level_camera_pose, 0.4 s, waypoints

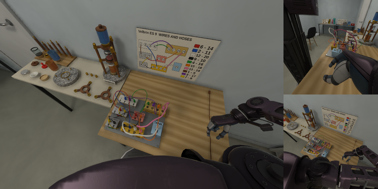R 324 496 98, -20 79 -58, -95 -1 32, 15, tips 12 20 104, 13 59 105, 6 36 62, -8 34 56, -18 33 50. Base. Head -5 57. Camera 648, 0 84 54, 100 0 0
R581624274480579442405499532015t500500500i500500500m500500500r500500500l500500500 B500500500 E500500

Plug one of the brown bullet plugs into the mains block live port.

R591652250478574436405500532015 E499500
